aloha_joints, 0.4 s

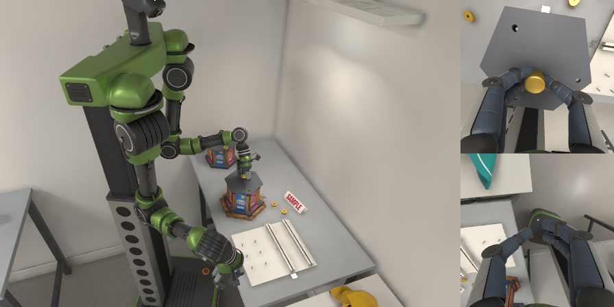R joints 37 -14 126 30 -95 125, 341 -369 1057, -10 -4 -99, -90 -42 11, 16, tips 0 -17 145, 12 16 146, -12 16 147. L joints 6 -18 125 34 -91 116, 368 197 1032, -1 6 -100, 45 -89 -6, 11, tips 0 14 144, 12 -14 146, -12 -13 145. Torso joints 822. Base. Camera 400 -908 2020, -7 80 -60, 100 10 1
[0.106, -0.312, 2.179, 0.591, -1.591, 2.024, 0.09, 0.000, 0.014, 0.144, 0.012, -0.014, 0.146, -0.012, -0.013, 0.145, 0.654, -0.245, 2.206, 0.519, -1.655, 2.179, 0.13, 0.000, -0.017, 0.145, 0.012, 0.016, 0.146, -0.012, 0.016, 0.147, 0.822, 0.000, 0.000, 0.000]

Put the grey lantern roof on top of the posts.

[0.105, -0.319, 2.151, 0.590, -1.561, 2.003, 0.00, 0.000, -0.003, 0.136, 0.012, 0.003, 0.138, -0.012, 0.000, 0.139, 0.655, -0.245, 2.206, 0.519, -1.655, 2.178, 0.13, 0.000, -0.017, 0.145, 0.012, 0.016, 0.146, -0.012, 0.016, 0.147, 0.822, 0.000, 0.000, -0.001]
